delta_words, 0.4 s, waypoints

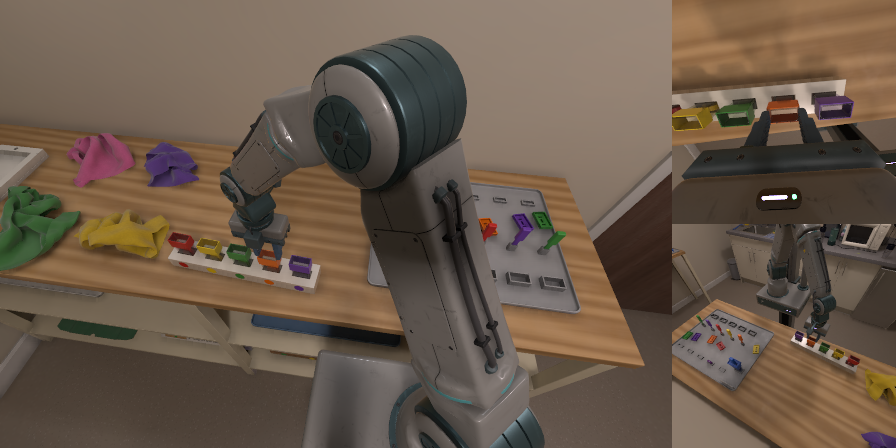R -155 608 389, 0 100 0, 98 0 -22, 40. Base. Camera 1573, 0 79 61, 100 0 0

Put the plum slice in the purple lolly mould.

R right 32 up 29 away 19 B500500500
